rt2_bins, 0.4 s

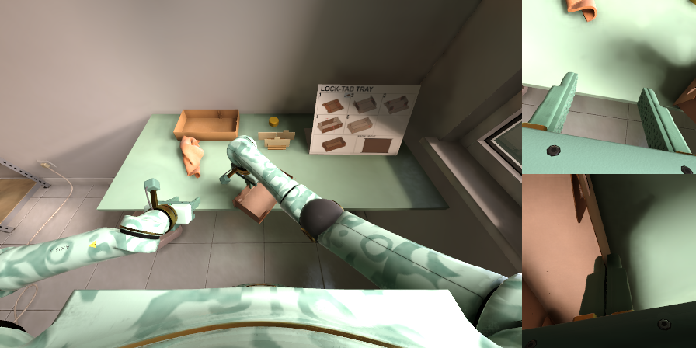R 496 43 809, 6 -6 -100, 62 79 -1, 0. L 382 237 894, 71 -2 -70, -3 -100 0, 60. Base. Head 0 54. Camera 128 0 1393, 58 0 -81, 0 -100 0

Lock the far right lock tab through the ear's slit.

0 141 121 128 129 129 74 255 128 128 128 128 128 128 116 128 128 128 128 128
